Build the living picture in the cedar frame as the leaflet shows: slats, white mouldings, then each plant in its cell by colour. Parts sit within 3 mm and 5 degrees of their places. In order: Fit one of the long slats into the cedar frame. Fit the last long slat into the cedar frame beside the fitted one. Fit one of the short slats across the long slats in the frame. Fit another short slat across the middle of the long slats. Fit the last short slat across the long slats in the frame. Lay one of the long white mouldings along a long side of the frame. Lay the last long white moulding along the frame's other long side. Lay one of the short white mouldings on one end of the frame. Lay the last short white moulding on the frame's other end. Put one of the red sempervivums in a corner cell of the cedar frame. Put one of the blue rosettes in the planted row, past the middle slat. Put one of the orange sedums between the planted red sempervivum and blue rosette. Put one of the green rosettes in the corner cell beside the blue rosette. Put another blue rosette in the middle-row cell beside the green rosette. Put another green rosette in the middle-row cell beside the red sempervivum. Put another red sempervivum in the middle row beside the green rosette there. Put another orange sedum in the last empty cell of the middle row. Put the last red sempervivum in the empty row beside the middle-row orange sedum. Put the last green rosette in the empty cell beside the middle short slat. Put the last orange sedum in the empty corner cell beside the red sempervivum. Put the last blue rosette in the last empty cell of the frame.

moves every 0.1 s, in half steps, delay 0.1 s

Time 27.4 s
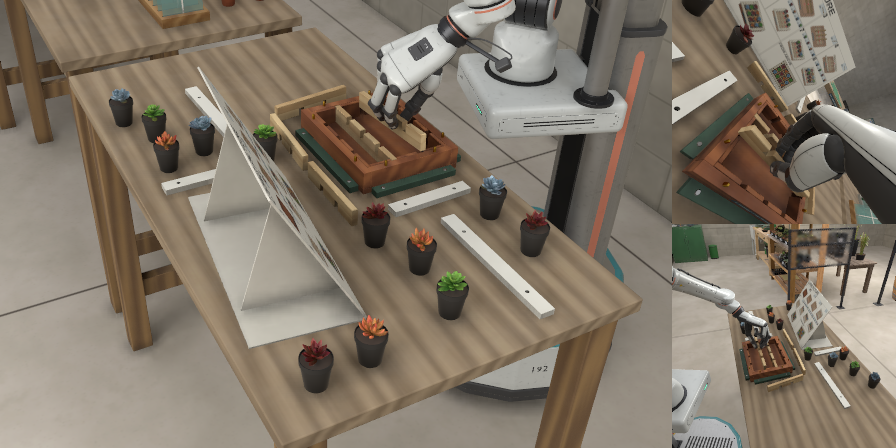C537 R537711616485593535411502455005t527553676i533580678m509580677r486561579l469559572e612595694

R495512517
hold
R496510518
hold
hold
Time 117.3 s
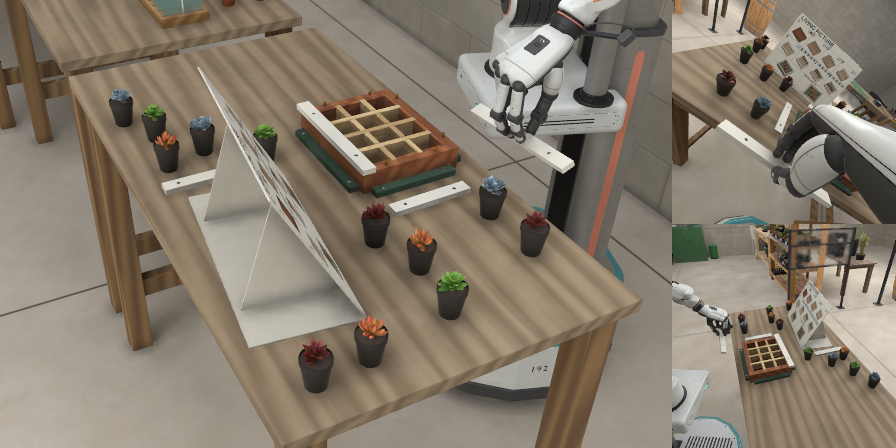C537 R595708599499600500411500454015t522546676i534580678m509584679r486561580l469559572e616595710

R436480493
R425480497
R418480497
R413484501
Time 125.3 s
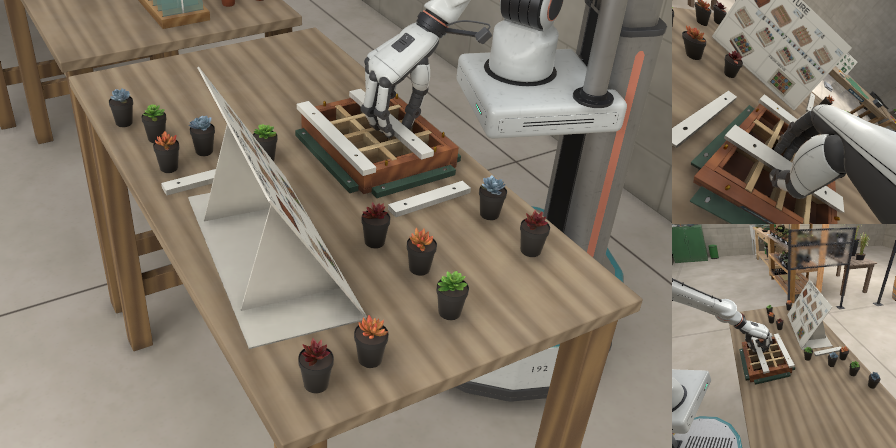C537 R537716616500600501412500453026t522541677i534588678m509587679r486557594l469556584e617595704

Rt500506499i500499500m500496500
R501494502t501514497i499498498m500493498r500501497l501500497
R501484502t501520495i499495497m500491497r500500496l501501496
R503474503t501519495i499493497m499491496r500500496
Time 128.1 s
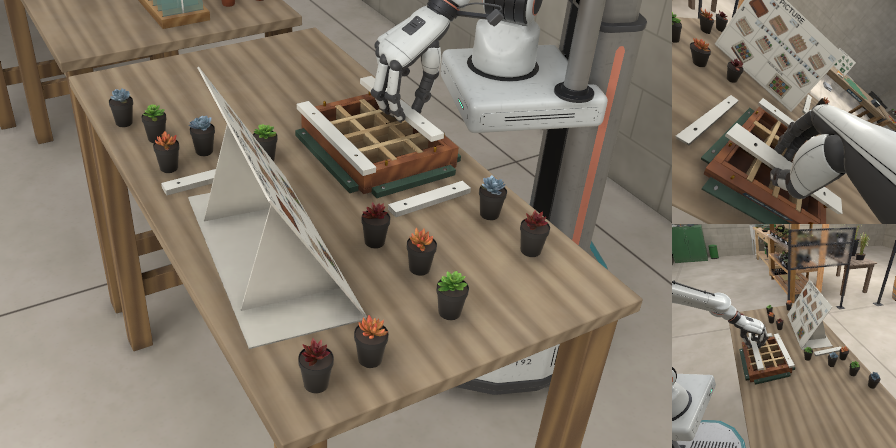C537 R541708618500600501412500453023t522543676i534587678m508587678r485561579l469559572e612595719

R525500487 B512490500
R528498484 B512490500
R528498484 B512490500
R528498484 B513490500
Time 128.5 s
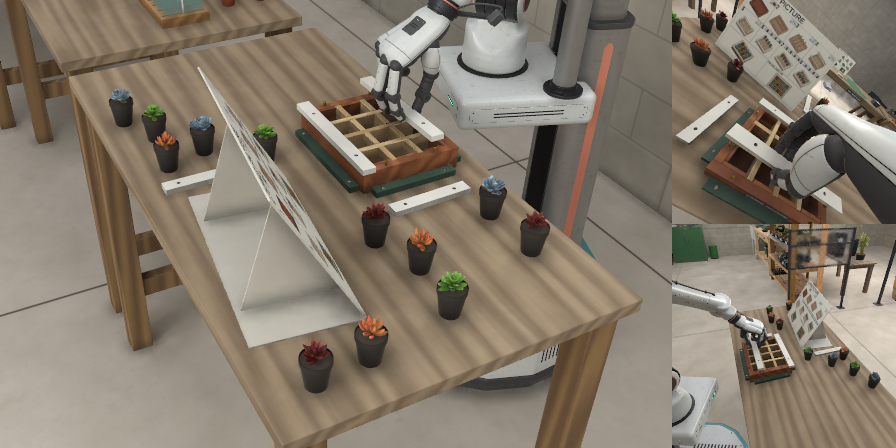C537 R542708618500600501412500453023t522543676i534587678m508587678r485561579l469559572e605595722

R528498484 B513489500
R528498484 B513489500
R529500485 B513489500
R528500484 B513489500
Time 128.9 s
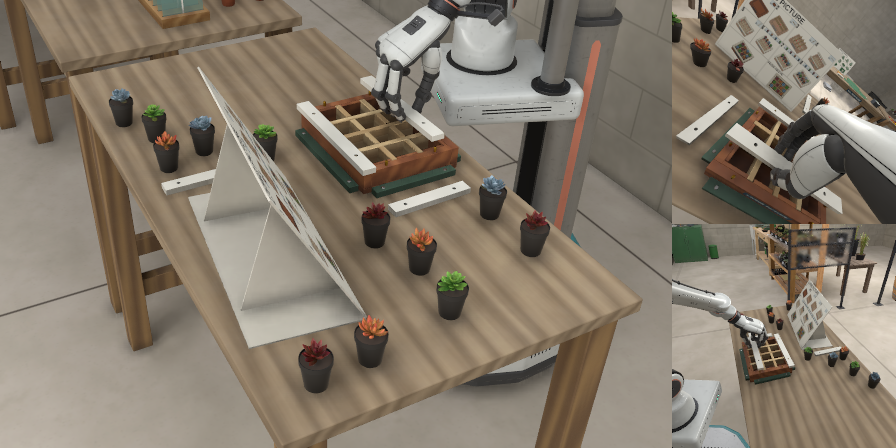C537 R542708618500600501412500453023t522543676i534587678m508587678r485561579l469559572e598595725

R528500484 B513489500
R528498484m500490496 B513489500
R528498484 B513489500
R528498484 B513490500
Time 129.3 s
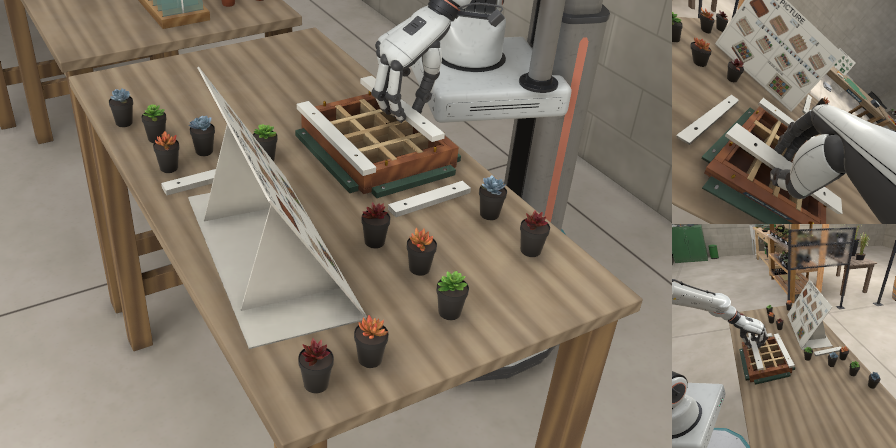C537 R542708619500600501412500453023t522543676i534587678m509587678r485561579l469559572e590595727

R528500484 B513490500
R526500484 B512490500
R525498487 B512490500
R525498487 B511491500
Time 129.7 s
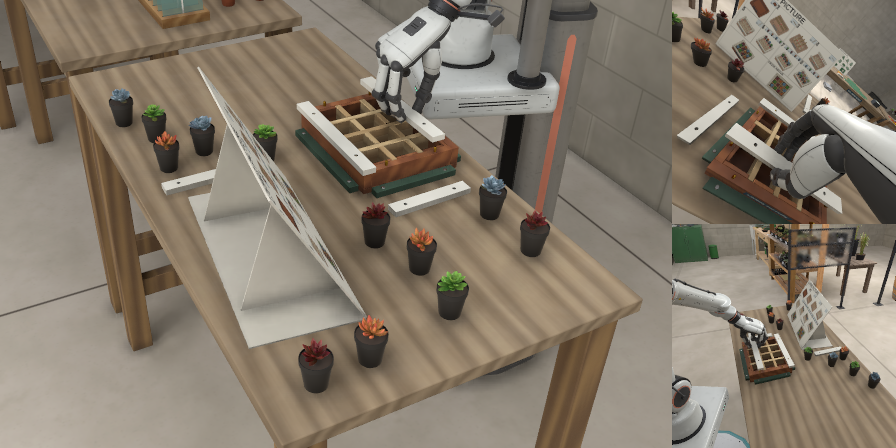C537 R542708618500600501412500453023t522543676i534587678m509587678r485561579l469559572e583595728

R522500486 B511491500
R521500488 B510492500
R520498491 B510492500
R519498489 B509492500
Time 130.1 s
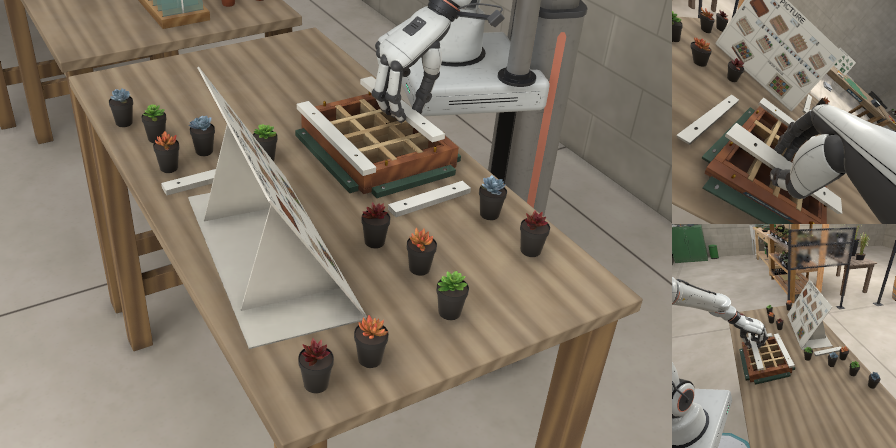C537 R542708619500600501412500453023t522543676i534587678m509586678r485561579l469559572e578595729

R519498489 B508493500
R516498492 B508494500
R514498493 B507494500
R512500493 B506495500
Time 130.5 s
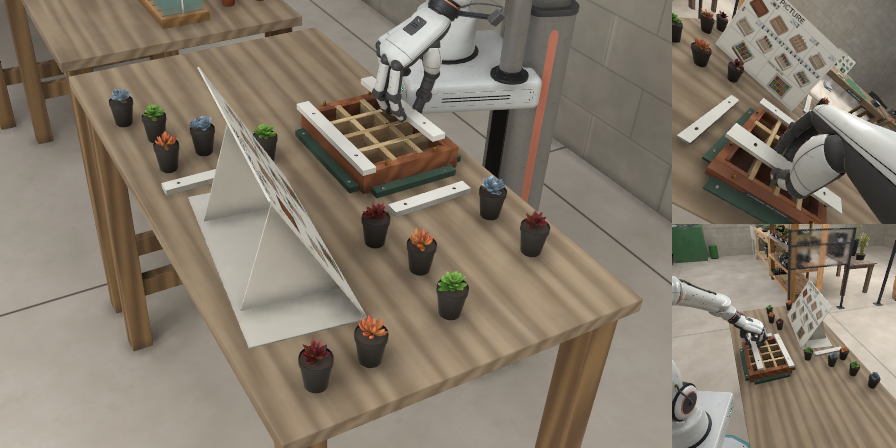C537 R542708619500600501412500453023t522543676i534587678m509586678r485561579l469559572e574595730

R511498494 B505496500
R511498494 B505496500
R508498497 B504497500
R504498501 B503498500
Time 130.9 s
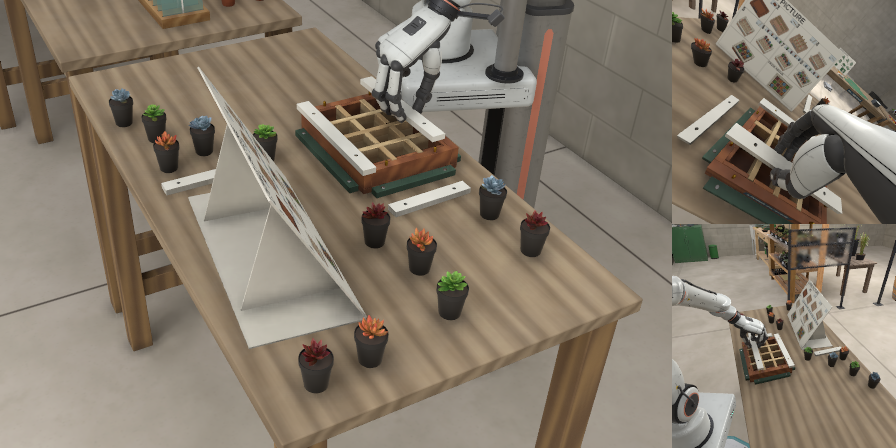C537 R542708619500600501412500453023t522543676i534587678m509586678r485561579l469559572e571595730

R504498499 B502499500
hold
hold
hold
R512502509
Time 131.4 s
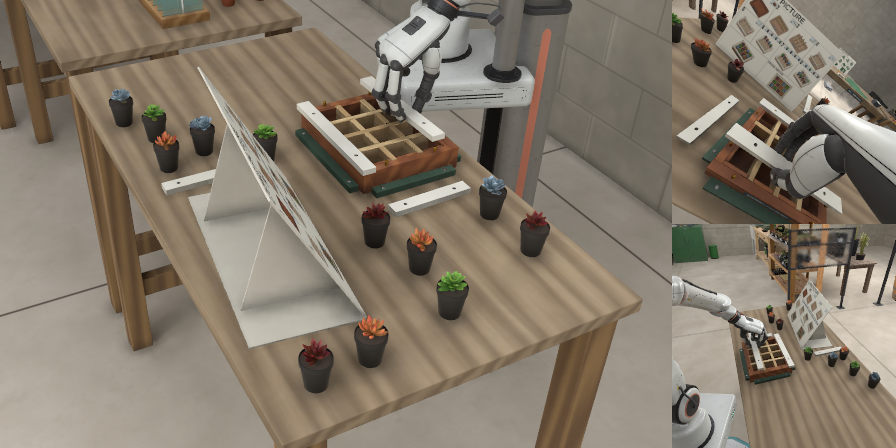C537 R542708618500600501412500453023t522543676i534587678m509587678r485561579l469559572e570595730

R527506516501500502500
R542508523503500503500
R547510525504498505500
R537510521503498503500t500516496i499493498m499489495
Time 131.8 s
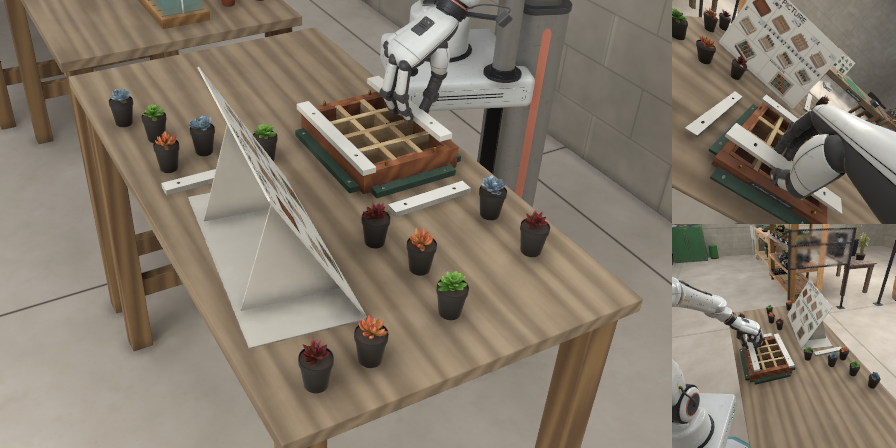C537 R547709621498600501412499453023t522543676i534587678m509586678r485561579l469559572e570595731

R524506513503500501500
R509502507
hold
hold
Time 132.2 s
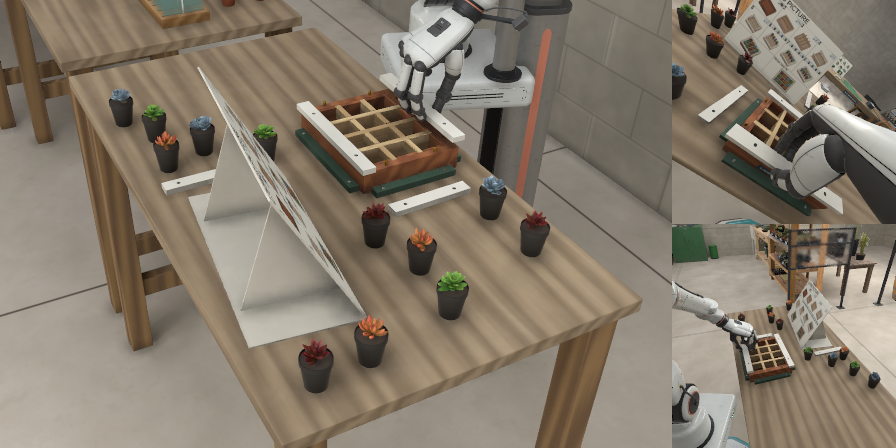C537 R553711624496600503412498453023t522542677i534587678m509586678r485561579l469559572e570595732

hold
R498500501501500497500
R498504501501498496500
R498506501499498496500
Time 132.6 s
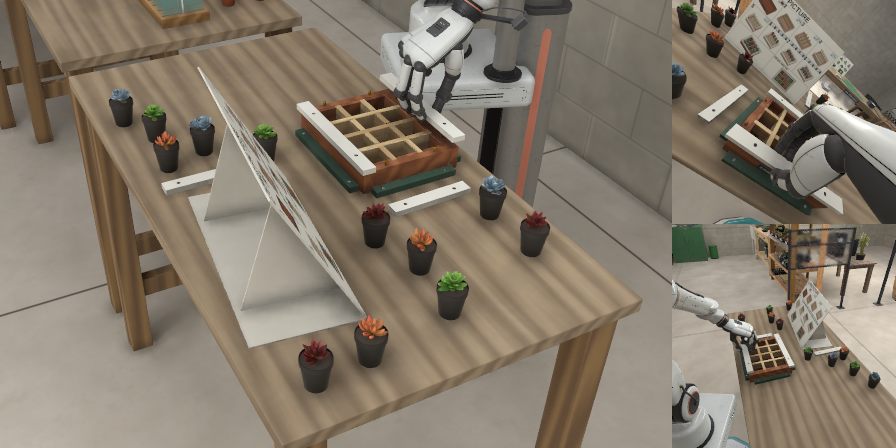C537 R552711624497600503412499453023t522542677i534587677m509586678r485561579l469559572e570595731

R499506503
R499508503
R498508501
R498508501
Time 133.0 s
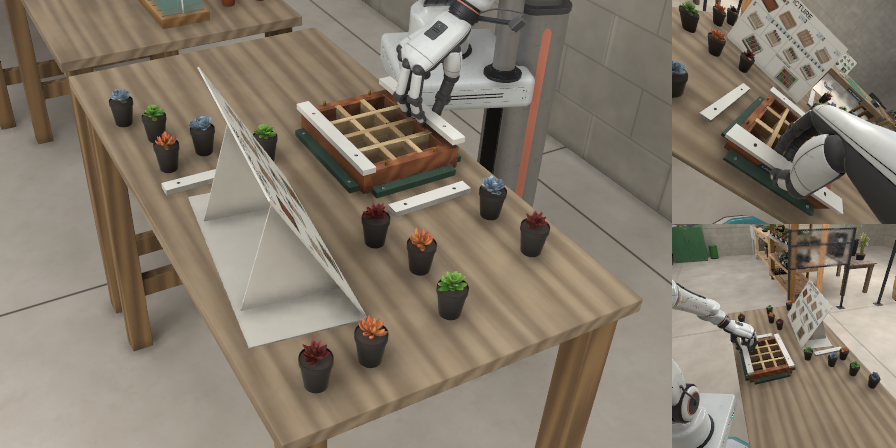C537 R552713624499600503412500452023t522542677i534587677m509586678r485561579l469559572e570595731

R499510503
R499510503
R499508503
hold
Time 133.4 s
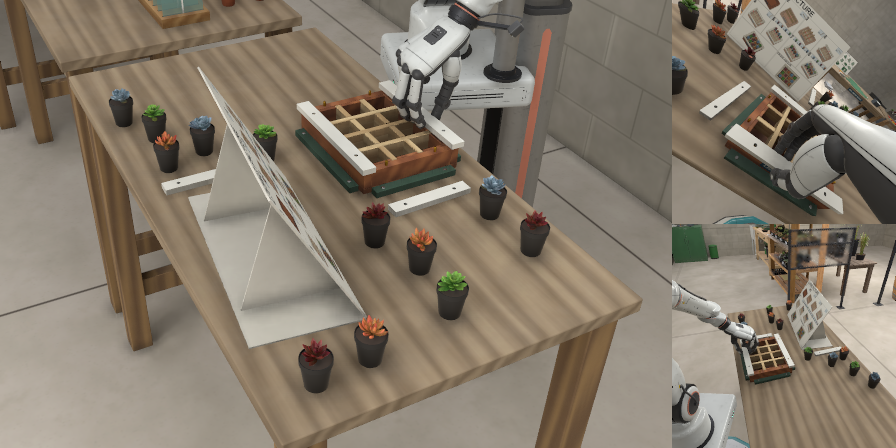C537 R552715624499600503412500452023t522542677i534587677m509586677r485561579l469559572e570595730

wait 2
R501498502t500509498i499497499m500495498
R501496502t501500500i500499500m500499500l500500501
Rt500499500i500501500m500501500l500500501
R498492501t500499500i500502500m500502500l501500500
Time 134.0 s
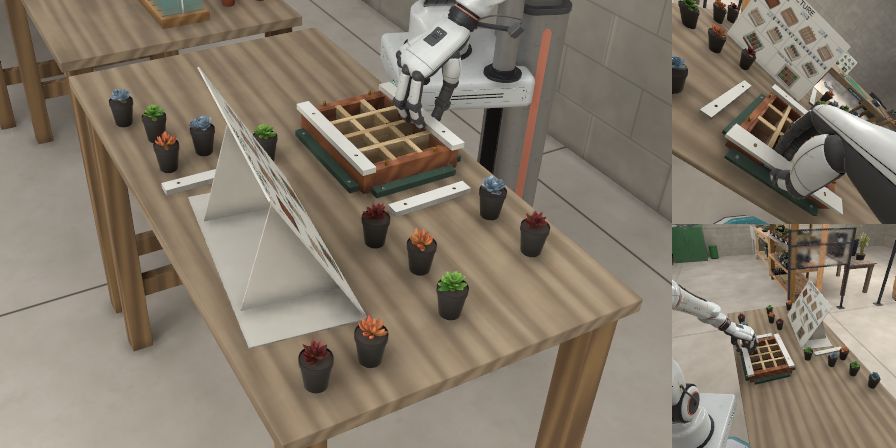C537 R552716624499600503412500452024t522541677i533587678m509586678r485561579l469559572e570595730

R498480501t500499500i500503500m500502500l501500500
R497466499500498500500t500498500i500503500m500503500
R495448493500492500500t500492500i500508500m500510500r501497504l501498503
R491438486500486500500t500489500i500512500m500514500r501496505l500498504
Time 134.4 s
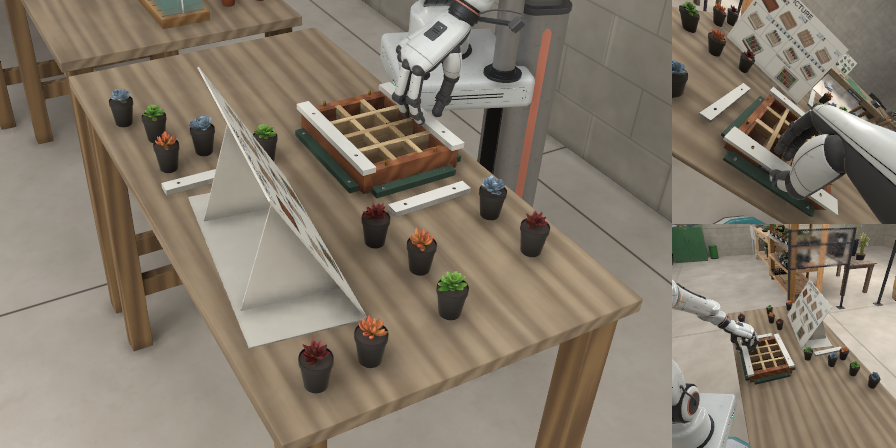C537 R552712624499600503413500452029t522540677i533590678m509589678r485561579l469559573e570595732

R484448474500476500500t500492500r500498509l501497508
R478470463499466498500i500506500r500499505
R477486459499462498500r500500503l501500504
R479494459498462501500r500500503l501500502
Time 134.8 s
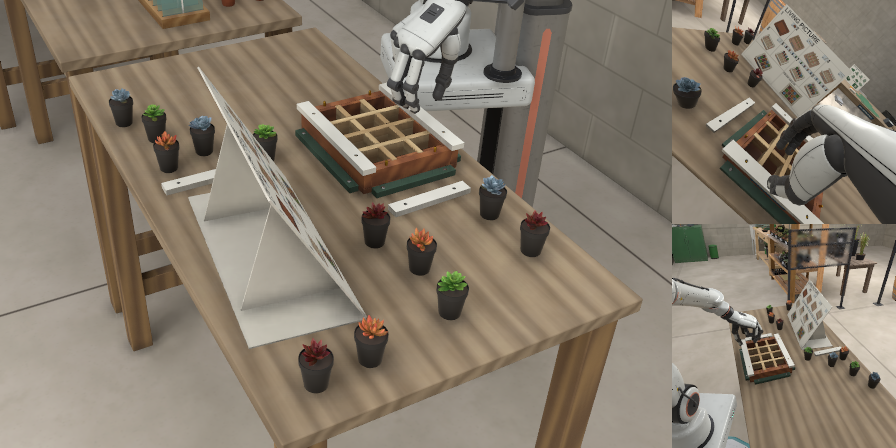C537 R549702618499600503422501437051t522530677i533602678m509603678r486558588l469556580e570595736

R484498461498464501500r500500503l500500503
R487500464497464499500r500500503
R490500467496468499500r500500503l500500502
R491502469496472499500r500500503
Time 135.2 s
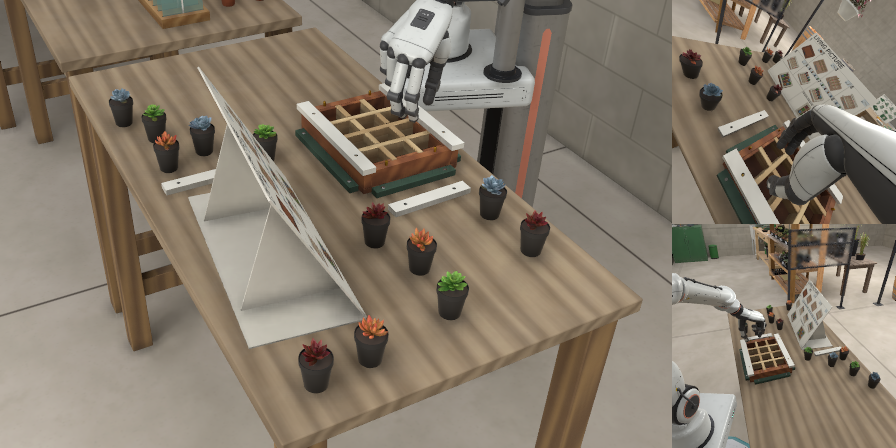C537 R546701609499600503443502418052t522529677i533603678m509603678r486557591l469556583e570595732

R492502473497476499500
R494502477497478499500
R494502477497478499500
R496502478498480501500
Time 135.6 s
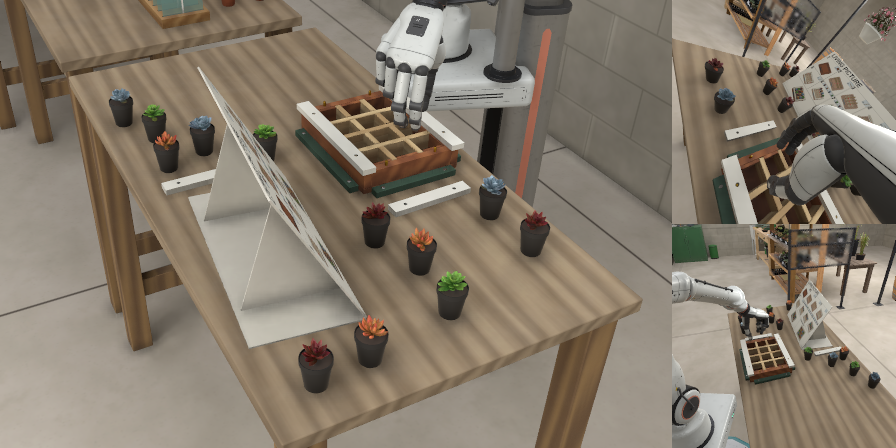C537 R545702603499600502460501408052t522529677i533603678m509603678r486557594l469556584e569595728

R497502480498482501500
R500500481497482499500
R500500481497482499500
R499500479497480499500
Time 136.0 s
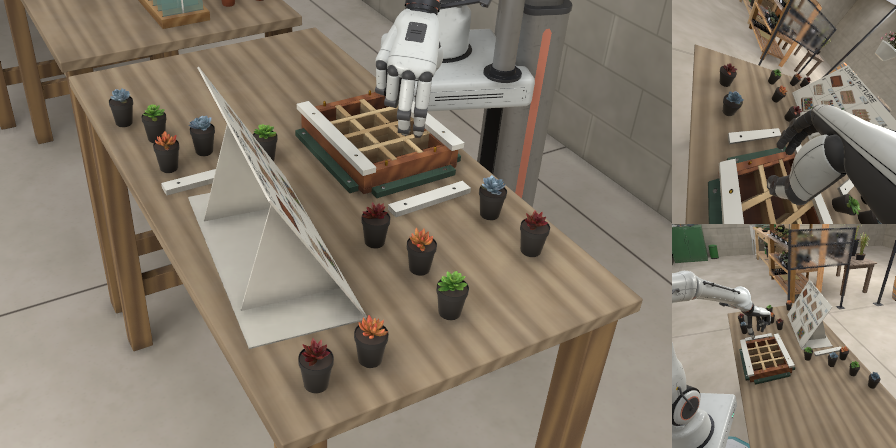C537 R544702598499600501475501403052t522529677i533603678m509603678r486557594l469556584e568595723

R499502479499480498500
R499502479500482500500
R501502478500480500500
R503502478499478498500
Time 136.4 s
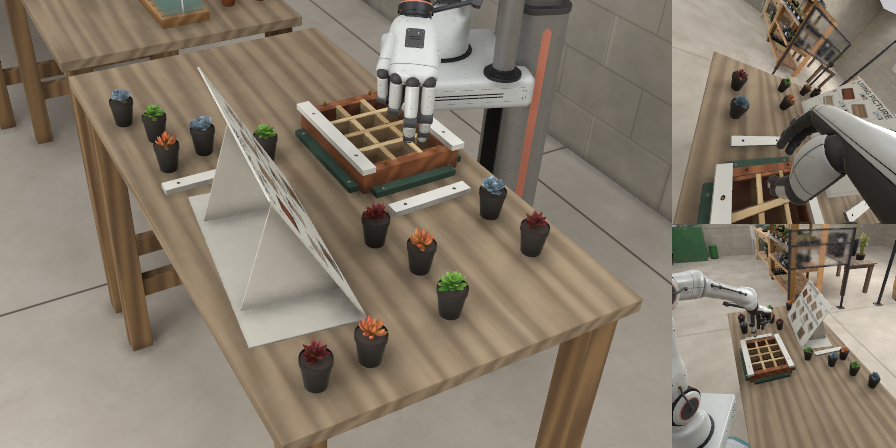C537 R544703593499600501489501401052t522529677i533603678m509603678r486557594l469556584e566596718

R505502477499478498500
R506500475497476499500
R506502470497474499500
R507504468499472498500
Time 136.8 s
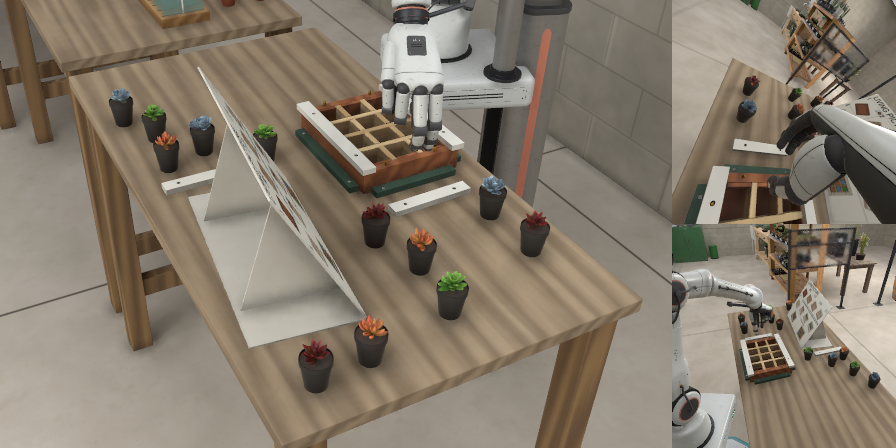C537 R546703587499600501507501400052t522529677i533603678m509603678r486557594l469556584e564597711

R511508464499468498500
R514514461499466498500
R516534460499464498500
R516552462499466498500
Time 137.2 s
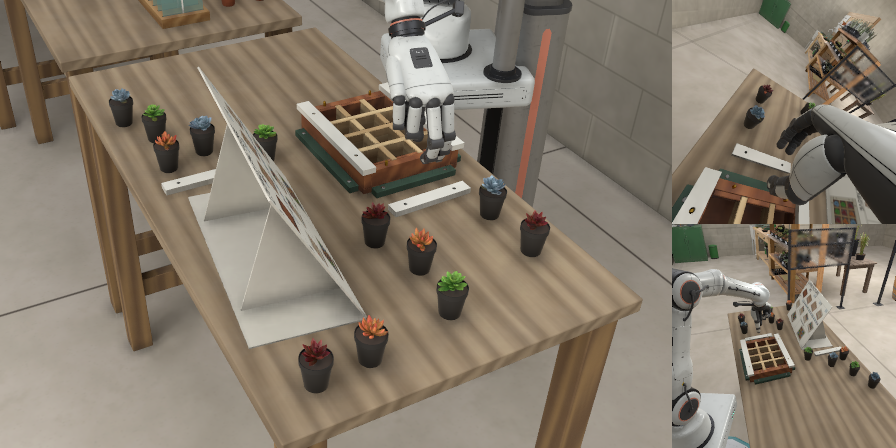C537 R548705579500600501530501405052t522529677i533603678m509603678r486557594l469556584e560601700

R512564474497476499500
R508562487497486499500
R503546497
R500526500
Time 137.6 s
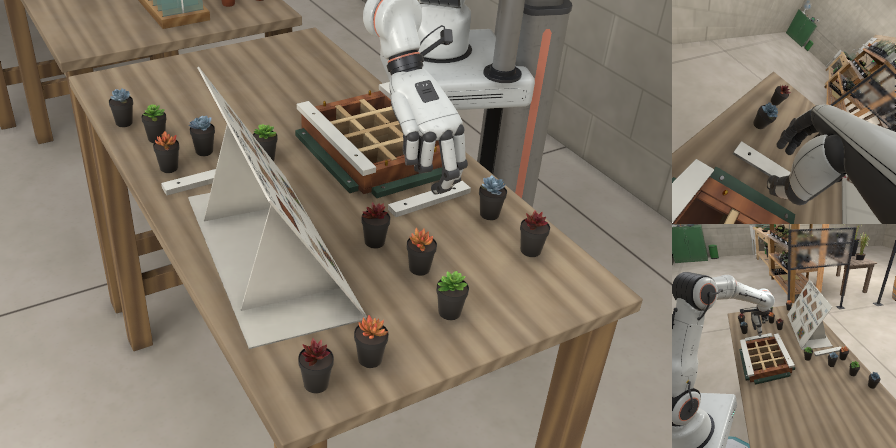C537 R551718572500600501548501412052t522529677i533603678m509603678r486557594l469556584e556608688

R501510502
hold
hold
hold
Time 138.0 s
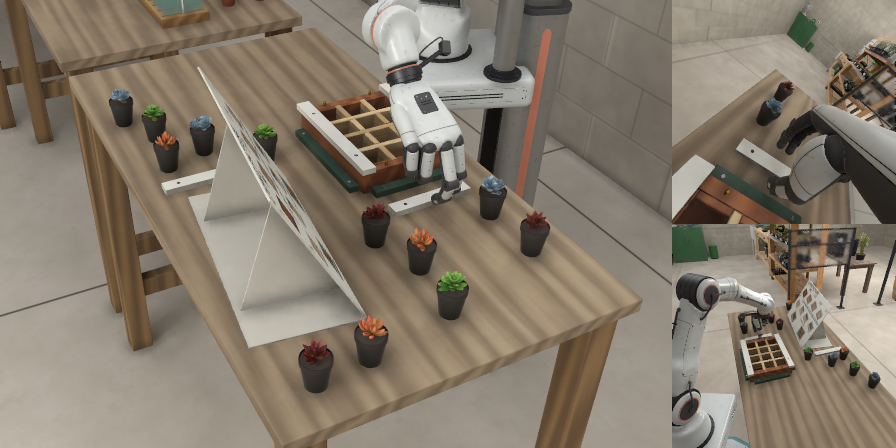C537 R551722572501600500548500413052t522529677i533603678m509603678r486557594l469556584e556609686

R501516504t500506500i500496500m500495500
R501532504502498499500
R501532502t500506500i500496500m500495500
R500516500t500505500i500496500m500495500
